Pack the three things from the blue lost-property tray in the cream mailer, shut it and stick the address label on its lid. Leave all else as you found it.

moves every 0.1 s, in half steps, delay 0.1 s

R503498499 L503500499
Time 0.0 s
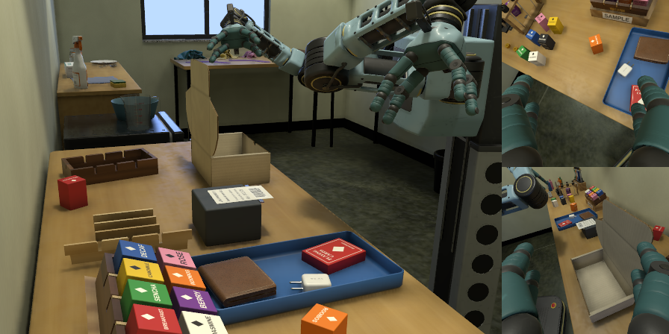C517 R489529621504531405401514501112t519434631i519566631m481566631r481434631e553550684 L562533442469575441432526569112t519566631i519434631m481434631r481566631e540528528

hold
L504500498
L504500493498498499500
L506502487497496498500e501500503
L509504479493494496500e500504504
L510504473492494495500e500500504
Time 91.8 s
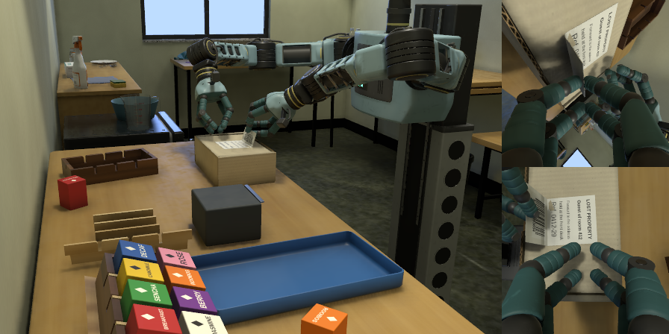C517 R478579600521585451406503465009t519487631i519513631m481513632r481488631e510539689 L501576594426558534434429475000t519504630i519490630m481495631r481506631e578521512

R502512501 L500496500m500520489
L498490499i500517492r500480489
L494482498
L489474495
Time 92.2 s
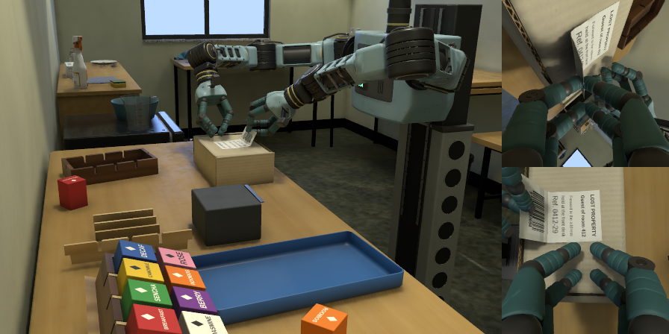C517 R478580600521585451406503465009t519487631i519513631m481513631r481488631e510540690 L501575594426558534434429475000t519503629i519491630m481495631r481505631e578521513

L483468494e504472505
L479462491
L477458492
L475456491
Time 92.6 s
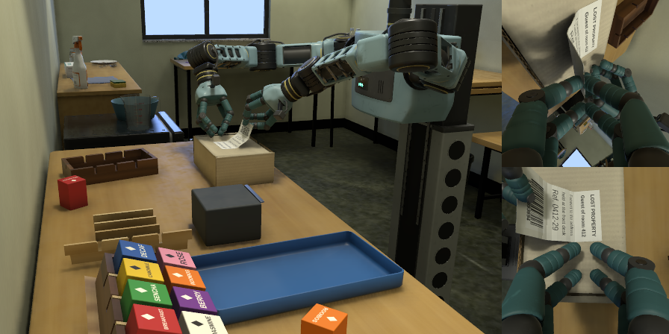C517 R478580600521585451406503465009t519487631i519513631m481513631r481488631e510540690 L498570593426558533434429475000t519503629i519491630m481495631r481505631e579517513

L475454491
Rm500501500 L477450492
L475448491
Rm500502501 L472450492e504466512
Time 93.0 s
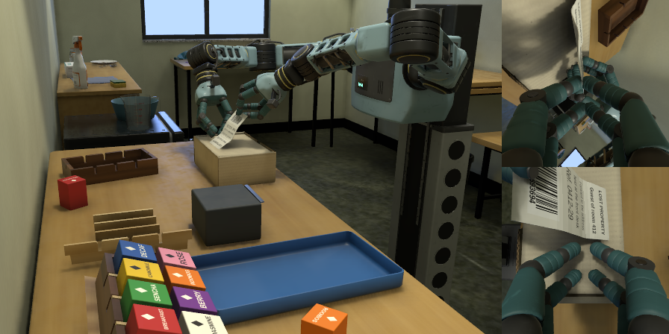C517 R478580600521585452406503465009t519487631i519513631m481512630r481488631e510540690 L494563592426558534434429475000t519503629i519492630m481495631r481505631e580512514

Rm500502501 L473454490
L483468494
Rm500503501 L492482497
hold
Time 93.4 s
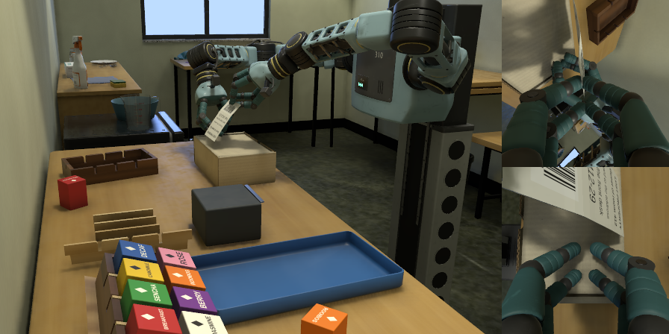C517 R478580600521585452406503465009t519487631i519513631m481512630r481488631e510540690 L490556590426558534434429475000t519503629i519492630m481495631r481505631e581508516

hold
Rm500503501
Rm500504501
hold
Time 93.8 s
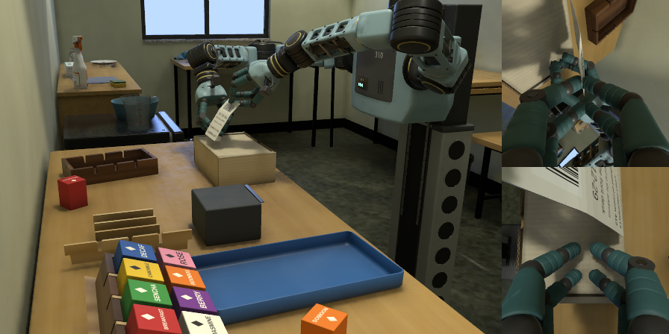C517 R478580600521585452406503465009t519487631i519513631m481512630r481488631e510540690 L490555590426558533434429475000t519503629i519492630m481495631r481505631e581507516

Rm500504502
L503500502
Rm500504502
R502502501m500505502
hold
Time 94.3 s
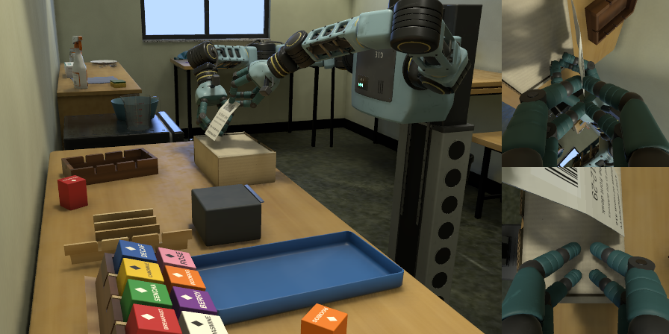C517 R478580600521585452406503465009t519487631i519513631m481512631r481488631e510540690 L490556590426558533434429475000t519503629i519492630m481495631r481505631e581507516

hold
L502510504
L503522507500498500500
Rm500505502 L505532508
L505534508t500491496i500517491
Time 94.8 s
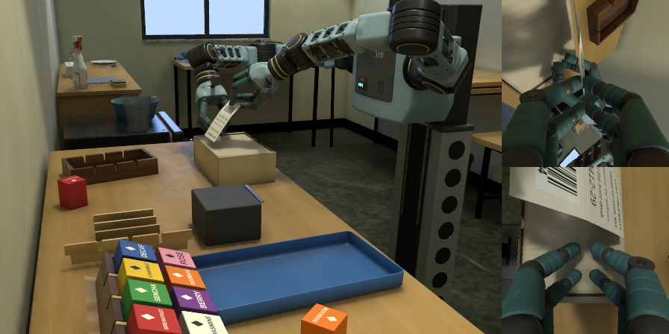C517 R478580600521585452406503465009t519487631i519513631m481512631r481488631e510540690 L490558591426558533434429475000t519503629i519492630m481495631r481505631e580508516

L513534509
R502500501 L523534512
R502490501m500506502 L534536514e496518495
R499480497 L536538514
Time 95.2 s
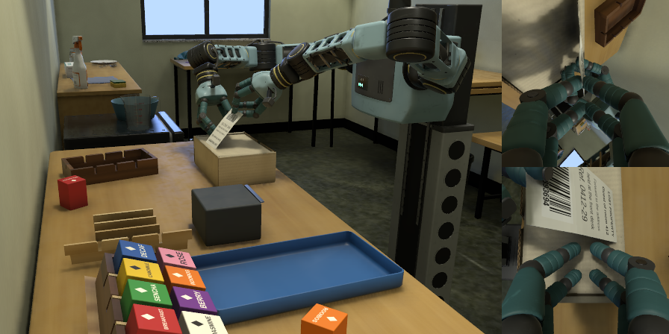C517 R478580601521585452406503465009t519487631i519513631m481513632r481488631e510540690 L493564592425558533434429475000t519503629i519492630m481495631r481505631e578513515

R496472481 L535542513
R492472461500498500500m500498499 L531544511
R491482447m500496499 L525546509
R493492441 L519544507
